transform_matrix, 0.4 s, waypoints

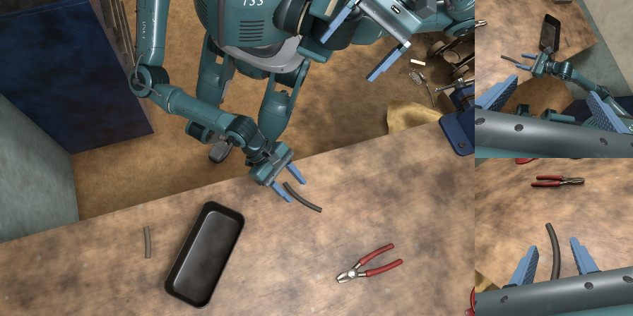R 346 310 930, 14 81 -56, 98 -18 -1, 51. L 161 289 1243, 68 -29 -67, -3 -93 37, 110. Camera 647 304 1814, -32 -17 -93, -48 88 0
right matrix: 0.105 0.984 0.142 0.346 0.552 -0.177 0.815 0.310 0.827 -0.007 -0.562 0.930; gripper: 0.051
left matrix: 0.730 -0.028 0.683 0.161 0.232 -0.930 -0.286 0.289 0.643 0.367 -0.672 1.243; gripper: 0.110

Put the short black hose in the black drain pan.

right matrix: 0.100 0.986 0.135 0.349 0.554 -0.168 0.815 0.332 0.827 -0.007 -0.563 0.899; gripper: 0.012
